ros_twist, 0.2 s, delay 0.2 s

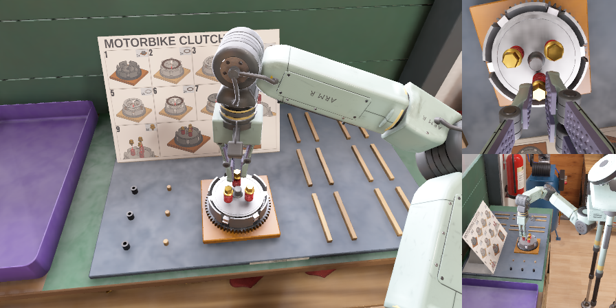R 633 127 121, 0 0 -100, 17 98 0, 13. Camera 225 178 590, 69 -7 -72, -10 -100 0

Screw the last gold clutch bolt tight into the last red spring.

twist: {linear: {x: 0.001, y: -0.005, z: 0.000}, angular: {x: 0.00, y: 0.00, z: -2.03}}
gripper: {position: 0.009}
